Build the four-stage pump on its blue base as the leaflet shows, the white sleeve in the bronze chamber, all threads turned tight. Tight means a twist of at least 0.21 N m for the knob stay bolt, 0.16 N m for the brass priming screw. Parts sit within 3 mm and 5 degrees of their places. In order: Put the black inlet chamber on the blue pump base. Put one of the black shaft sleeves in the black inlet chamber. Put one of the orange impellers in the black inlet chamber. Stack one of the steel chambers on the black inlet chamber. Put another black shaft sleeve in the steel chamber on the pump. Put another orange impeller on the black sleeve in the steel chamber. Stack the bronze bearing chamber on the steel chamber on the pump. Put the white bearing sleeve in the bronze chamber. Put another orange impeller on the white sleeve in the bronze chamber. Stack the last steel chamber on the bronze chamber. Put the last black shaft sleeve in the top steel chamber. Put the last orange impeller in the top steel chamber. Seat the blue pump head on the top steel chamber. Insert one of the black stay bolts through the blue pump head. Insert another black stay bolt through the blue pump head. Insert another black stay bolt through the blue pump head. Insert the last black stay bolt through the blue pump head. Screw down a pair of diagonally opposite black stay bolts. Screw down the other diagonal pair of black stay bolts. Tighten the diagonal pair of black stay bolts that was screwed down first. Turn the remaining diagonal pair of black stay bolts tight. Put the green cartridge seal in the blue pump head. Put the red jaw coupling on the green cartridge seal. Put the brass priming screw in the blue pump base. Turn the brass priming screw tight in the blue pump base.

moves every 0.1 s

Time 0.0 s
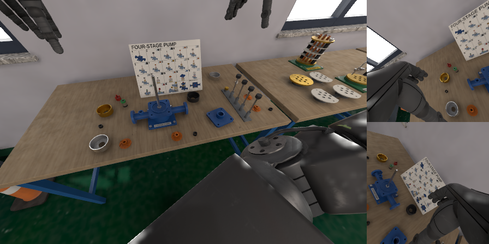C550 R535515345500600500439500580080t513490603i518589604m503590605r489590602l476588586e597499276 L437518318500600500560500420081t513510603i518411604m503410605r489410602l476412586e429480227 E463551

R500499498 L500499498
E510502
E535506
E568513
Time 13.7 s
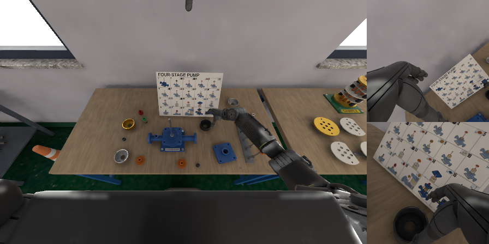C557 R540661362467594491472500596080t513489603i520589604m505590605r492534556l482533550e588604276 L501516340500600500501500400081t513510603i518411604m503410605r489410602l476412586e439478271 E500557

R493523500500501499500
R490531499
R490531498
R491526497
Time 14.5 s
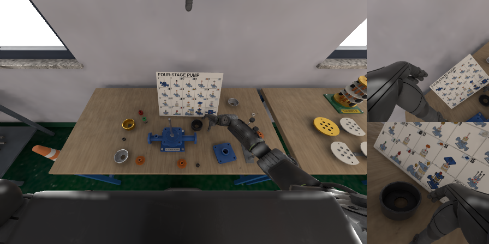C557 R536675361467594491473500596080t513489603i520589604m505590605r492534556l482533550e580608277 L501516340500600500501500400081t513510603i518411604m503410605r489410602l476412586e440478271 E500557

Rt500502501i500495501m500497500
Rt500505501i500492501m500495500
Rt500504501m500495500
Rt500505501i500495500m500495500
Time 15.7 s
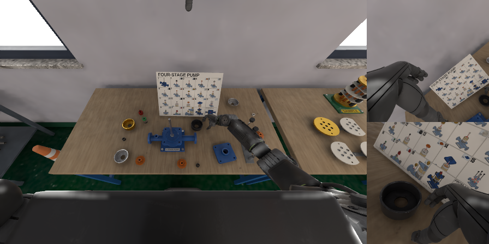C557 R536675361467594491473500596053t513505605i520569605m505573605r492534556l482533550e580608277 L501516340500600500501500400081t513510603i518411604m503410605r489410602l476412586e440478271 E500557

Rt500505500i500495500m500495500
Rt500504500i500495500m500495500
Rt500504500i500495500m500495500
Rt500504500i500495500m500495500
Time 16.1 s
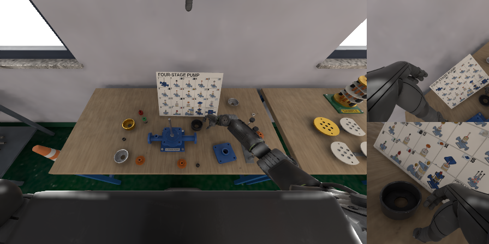C557 R536675361467594491473500596042t513510605i520563605m505567605r492534556l482533550e580608277 L501516340500600500501500400081t513510603i518411604m503410605r489410602l476412586e440478271 E500557

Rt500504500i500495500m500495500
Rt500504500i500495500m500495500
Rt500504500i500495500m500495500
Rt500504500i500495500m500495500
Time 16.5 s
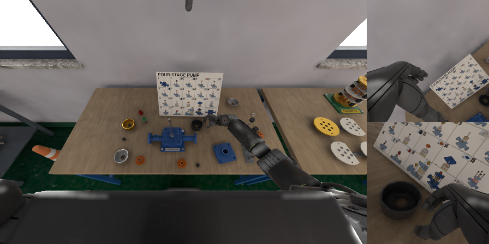C557 R536675361467594491473500596031t513515605i520557605m505561605r492534556l482533550e580608277 L501516340500600500501500400081t513510603i518411604m503410605r489410602l476412586e440478271 E500557

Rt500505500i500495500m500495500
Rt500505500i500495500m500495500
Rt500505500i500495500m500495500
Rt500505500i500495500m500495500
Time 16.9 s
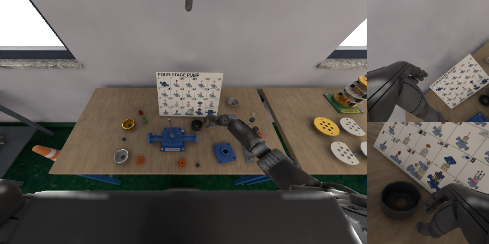C557 R536675361467594491473500596020t513520605i520551605m505555605r492534556l482533550e580608277 L501516340500600500501500400081t513510603i518411604m503410605r489410602l476412586e440478271 E500557

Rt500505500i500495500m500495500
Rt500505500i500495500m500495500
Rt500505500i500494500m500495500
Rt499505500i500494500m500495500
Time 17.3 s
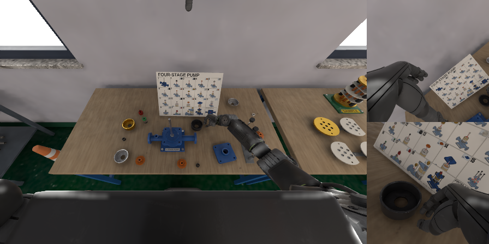C557 R536675361467594491473500596008t513526605i520545606m505549605r492534556l482533550e580608277 L501516340500600500501500400081t513510603i518411604m503410605r489410602l476412586e440478271 E500557

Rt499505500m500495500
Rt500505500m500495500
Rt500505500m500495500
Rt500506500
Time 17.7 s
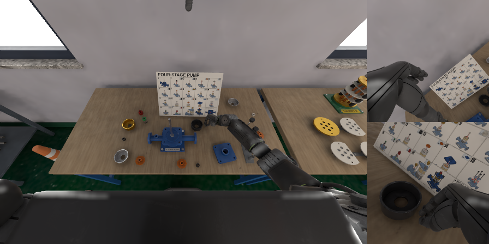C557 R536675361467594491473500596000t513532605i520542606m505543606r492534556l482533550e580608277 L501516340500600500501500400081t513510603i518411604m503410605r489410602l476412586e440478271 E500557

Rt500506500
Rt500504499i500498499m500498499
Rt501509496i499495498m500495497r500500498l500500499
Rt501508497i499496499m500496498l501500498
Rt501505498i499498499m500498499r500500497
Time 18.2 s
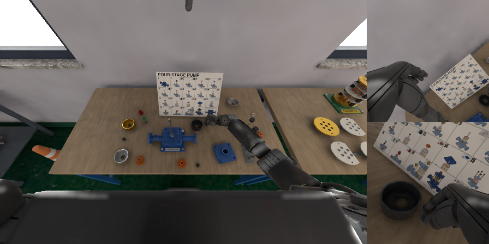C557 R536675361467594491473500596000t513535604i520541605m505541605r492534554l482533549e580608277 L501516340500600500501500400081t513510603i518411604m503410605r489410602l476412586e440478271 E500557

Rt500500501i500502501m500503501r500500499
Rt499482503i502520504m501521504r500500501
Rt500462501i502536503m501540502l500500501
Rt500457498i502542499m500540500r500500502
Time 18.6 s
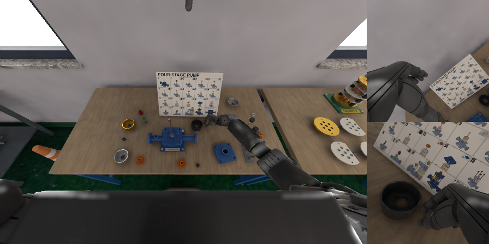C557 R536675361467594491473500596025t512521607i522558609m506560609r492534554l483533548e580608277 L501516340500600500501500400081t513510603i518411604m503410605r489410602l476412586e440478271 E500557

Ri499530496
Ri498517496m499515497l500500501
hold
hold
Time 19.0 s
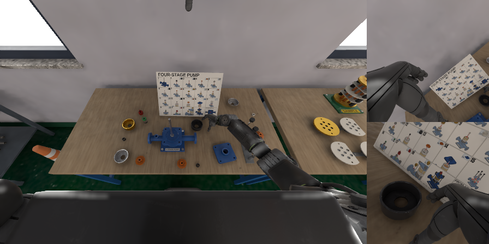C557 R536675361467594491473500596080t512490603i520586605m506589606r492534555l482533550e580608277 L501516340500600500501500400081t513510603i518411604m503410605r489410602l476412586e440478271 E500557

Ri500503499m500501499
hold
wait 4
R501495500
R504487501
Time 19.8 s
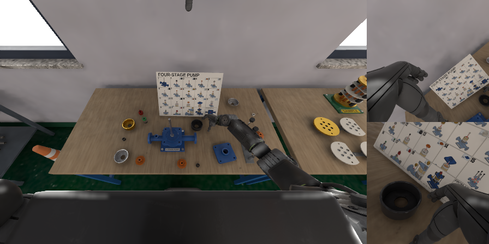C557 R536675361467594491473500596080t512489603i520589604m505590605r492534555l482533550e580608277 L501516340500600500501500400081t513510603i518411604m503410605r489410602l476412586e440478271 E500557

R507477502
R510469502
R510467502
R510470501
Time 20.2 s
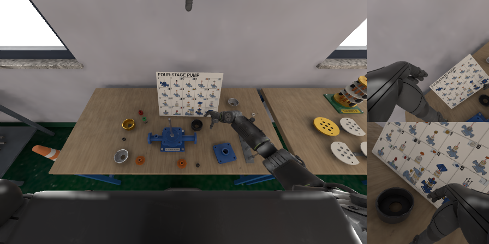C557 R539667362468594491473500596080t512489603i520589604m505590605r492534555l482533550e585606276 L501516340500600500501500400081t513510603i518411604m503410605r489410602l476412586e439478271 E500557

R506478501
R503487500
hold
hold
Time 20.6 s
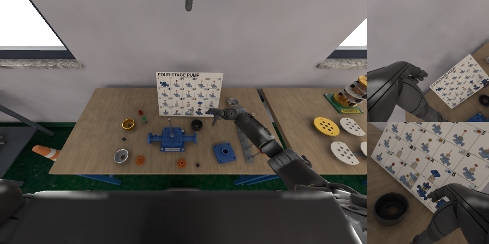C557 R541661363467594491473500596080t512489603i520589604m505590605r492534555l482533550e588604276 L501516340500600500501500400081t513510603i518411604m503410605r489410602l476412586e439478271 E500557

hold
R491499499
R481499499
R470499499
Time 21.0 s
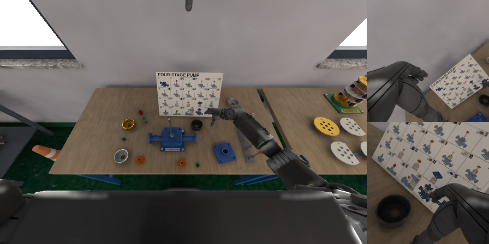C557 R538661363467594491473500596080t512489603i520589604m505590605r492534555l482533550e587605277 L501516340500600500501500400081t513510603i518411604m503410605r489410602l476412586e439478271 E500557

R465499499
R466499499
R471498499
R482499499
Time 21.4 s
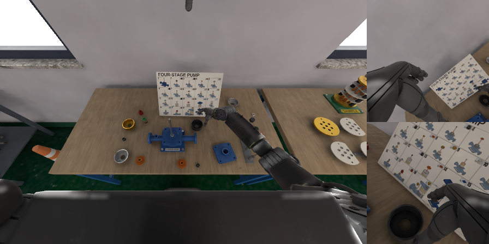C557 R528661363467594491473500596080t512489603i520589604m505590605r492534555l482533550e582607278 L501516340500600500501500400081t513510603i518411604m503410605r489410602l476412586e440478271 E500557

hold
hold
R499499499
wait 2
R496507498
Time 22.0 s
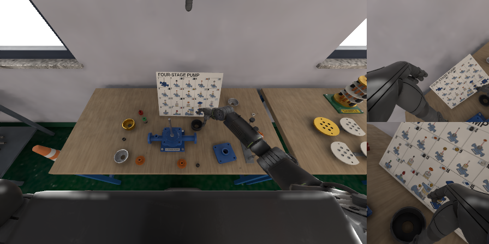C557 R526661363467594491473500596080t512489603i520589604m505590605r492534555l482533550e580607278 L501516340500600500501500400081t513510603i518411604m503410605r489410602l476412586e439478271 E500557

R494516497500500501500
R491523496
R490526496
R490524496
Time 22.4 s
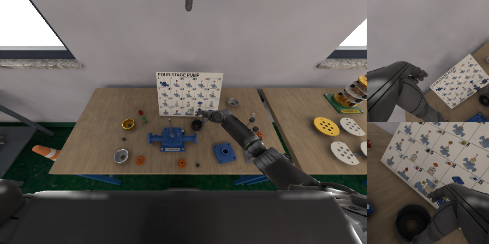C557 R524668362466594490473500596080t512489603i520589604m505590605r492534555l482533550e577609278 L501516340500600500501500400081t513510603i518411604m503410605r489410602l476412586e440478271 E500557

R491521496
R494517497
R495513498
R497508498
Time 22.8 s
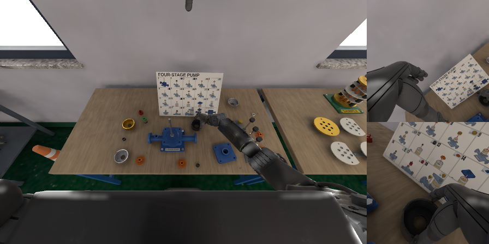C557 R522674361466594491473500596080t512489603i520589604m505590605r492534555l482533550e573610279 L501516340500600500501500400081t513510603i518411604m503410605r489410602l476412586e440478271 E500557

hold
hold
Rt500507501i500497501m500497500
Rt500509501i500495501m500494500
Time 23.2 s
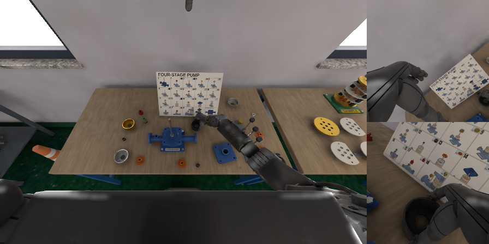C557 R521675361466594491473500596080t512493604i520588605m505588605r492534555l482533550e572610279 L501516340500600500501500400081t513510603i518411604m503410605r489410602l476412586e440478271 E500557

Rt500509501
Rt500502500i500495500m500494500
Ri500501500m500494500
Rt500512502i500495502
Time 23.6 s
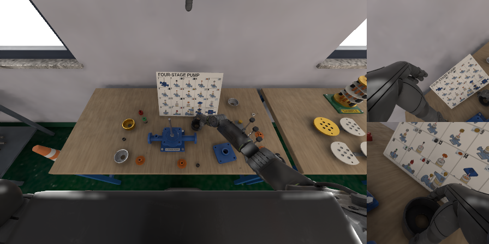C557 R521675361466594491473500596077t512495604i520586605m505584605r492534555l482533550e572610279 L501516340500600500501500400081t513510603i518411604m503410605r489410602l476412586e440478271 E500557

Rt501524501i499490502m500490501r500500498l500500498
Rt501534499i499484502m500486500l501500498
Rr500500497
Rt501531499m500485500l501500498
Rr500500498
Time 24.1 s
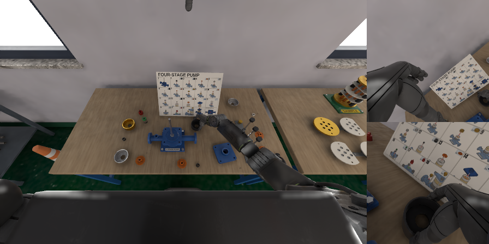C557 R521675361467594491473500596073t512498605i520584605m506584605r492533552l483533547e572610279 L501516340500600500501500400081t513510603i518411604m503410605r489410602l476412586e440478271 E500557

Rr500500498l500500498
hold
Rr500500498l500500498
hold
R499492499r500500498l500501498
R499480499
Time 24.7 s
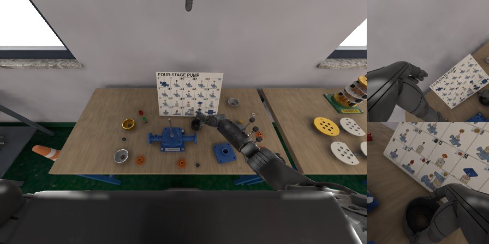C557 R521675361467594491473500596073t512498605i520584605m506584605r492533549l482533544e572610279 L501516340500600500501500400081t513510603i518411604m503410605r489410602l476412586e440478271 E500557

R496465498501499500500
R492453494501498500500r500501499l500501499
R487444489500496500500e518494499
R480439484500495500500e516493501
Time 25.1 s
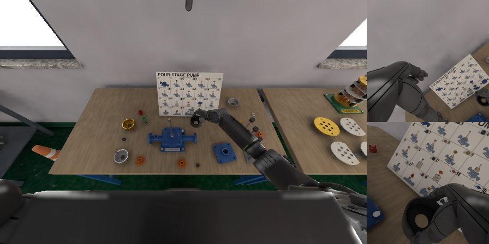C557 R519660359467594490471500596073t511498605i520584605m506584605r492534548l482534543e577609277 L501516340500600500501500400081t513510603i518411604m503410605r489410602l476412586e439478271 E500557

R475437482500494500500e512492505
R472436480500493500500t503530498m499484499r499501499l500501499
R471435480500493501500
R471435479499493501500
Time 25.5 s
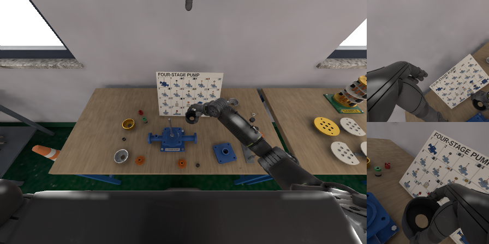C557 R510639353468594489464499593073t512498604i520584605m505584605r491535547l482535542e581607278 L501516340500600500501500400081t513510603i518411604m503410605r489410602l476412586e440478271 E500557

R471436479499493500500
R471435479500492500500e498483524
R469438478500492500500e502474531
R466444476500491501500e505465536
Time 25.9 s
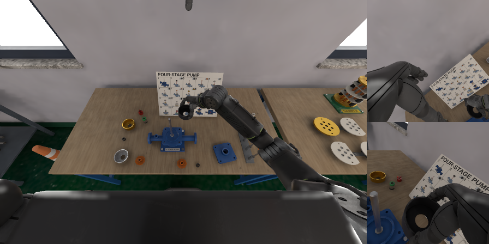C557 R500618346469594486456499590073t512498604i519584605m505584605r491535547l482535542e581602285 L501516340500600500501500400081t513510603i518411604m503410605r489410602l476412586e440478271 E500557

R467454476499492500500e504463534
R470466477499492500500e501467529
R478478483e499476520
R487488489e499487511
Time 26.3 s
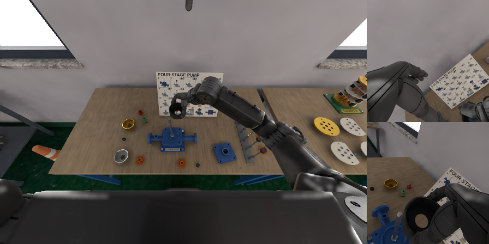C557 R491608339471594483450500586073t513498604i519584605m505584605r491535547l482535542e581592295 L501516340500600500501500400081t513510603i518411604m503410605r489410602l476412586e440478271 E500557

Re499494505
R498497497500499501500
hold
hold
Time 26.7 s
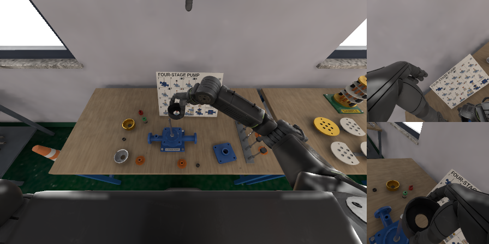C557 R491608338470594483449500586073t513498604i519584605m505584605r491535547l482535542e581590296 L501516340500600500501500400081t513510603i518411604m503410605r489410602l476412586e440478271 E500557

R490499493500500499500e496496506
R481500488501500498500e492492510
R474501483e489489514
R475503483501500498500e489489513
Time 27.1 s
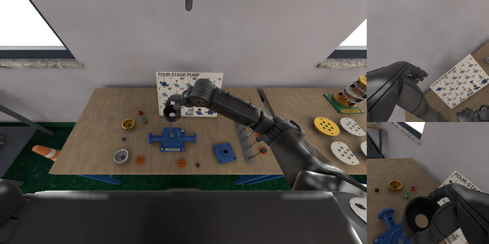C557 R485608335472594484449500586073t513498604i519584605m505584605r491535547l482535542e579588298 L501516340500600500501500400081t513510603i518411604m503410605r489410602l476412586e440478271 E500557

R482508487t501530499i500485502r500501500e492494508
R490514492e496501501
R497525496e499509494
R500535498e501514490
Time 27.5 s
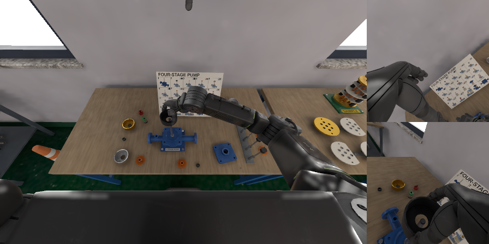C557 R481614333473595484449500586073t512498604i520584605m505584605r491536547l482535542e577588300 L501516340500600500501500400081t513510603i518411604m503410605r489410602l476412586e440478271 E500557

R501544499e500520485
R501549499e498524482
R500552498e497524482
R500553498
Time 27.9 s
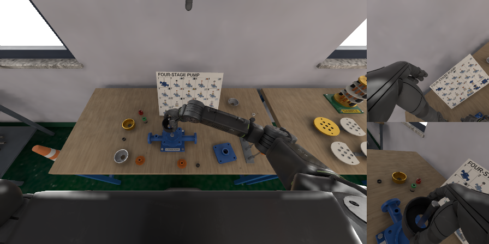C557 R481631333472595483449500586073t512498604i520584605m505584605r491536547l482535542e577595294 L501516340500600500501500400081t513510603i518411604m503410605r489410602l476412586e440478271 E500557

R500552498
R500550499
R500544499
R500536498
